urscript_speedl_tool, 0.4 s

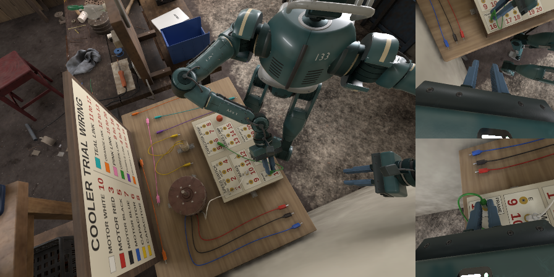R 192 758 193, 26 70 -66, -93 -1 -37, 12. L 395 618 131, -51 85 12, 22 0 97, 25. Base. Camera 1598, -7 91 41, 100 8 0

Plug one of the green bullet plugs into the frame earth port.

speedl(in_tool([-0.020, 0.000, 0.021, 0.00, 0.00, 0.00]), a=5) # right
rq_move(255) # right
speedl(in_tool([0.000, 0.000, 0.000, 0.00, 0.00, 0.00]), a=5) # left
rq_move(196) # left
set_base([0.000, 0.000, 0.000])
